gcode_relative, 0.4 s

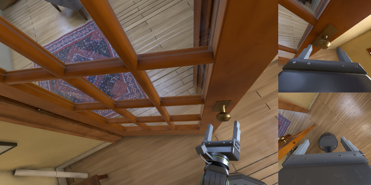R 584 41 1137, 0 0 -100, 0 -100 0, 110. L 378 311 978, 91 4 -41, 28 -79 55, 85. Camera 236 379 1723, 22 34 -92, 34 -91 -25

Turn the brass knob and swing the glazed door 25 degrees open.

T1 G91 G1 X0.2 Y-0.4 Z-0.2
T2 G91 G1 X-24.8 Y-1.4 Z11.5 A0.0 B0.0 C0.0 S109.9
